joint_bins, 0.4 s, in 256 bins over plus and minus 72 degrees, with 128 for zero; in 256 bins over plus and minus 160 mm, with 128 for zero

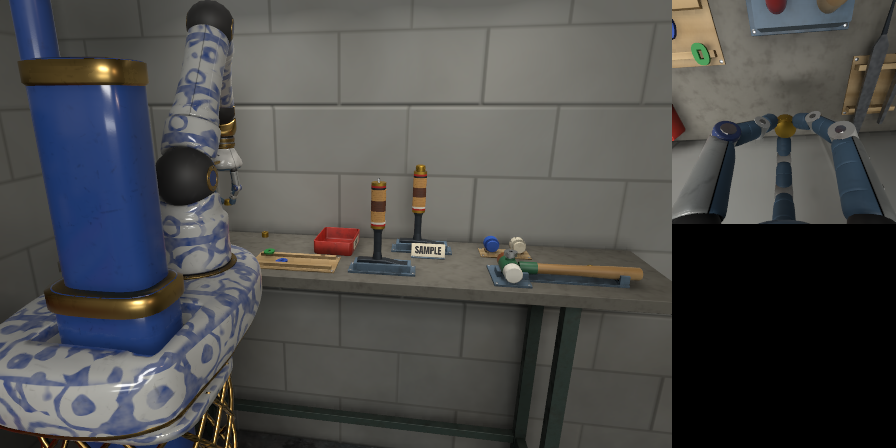R joints 0 28 18 103 -11 50 -33, 503 115 141, 1 0 -100, 55 83 1, 21, tips 0 -17 147, 16 10 146, -16 9 146. Torso joints 526. Base. Camera -684 -406 431, 95 16 -28, 17 -99 -1

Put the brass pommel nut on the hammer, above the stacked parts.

151 112 131 140 132 130 88 10 128 128 128 128 128 128 128 128 128 128 128 128 128
